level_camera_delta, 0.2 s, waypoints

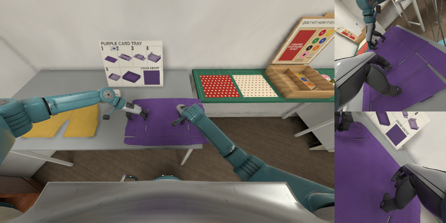R 76 584 363, 0 100 3, -20 -3 98, 27, tips 16 18 106, 16 76 108, 6 44 74. L -174 567 343, 0 100 0, -100 0 -10, 63, tips 15 -8 124, 21 -86 126, 4 -86 125. Base. Head 0 55. Camera 600, 0 82 57, 100 0 0

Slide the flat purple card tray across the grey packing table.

R500500538498498500501t500500500i499500500m500500500 L470501504500502500499t500500500i500500500m500500500
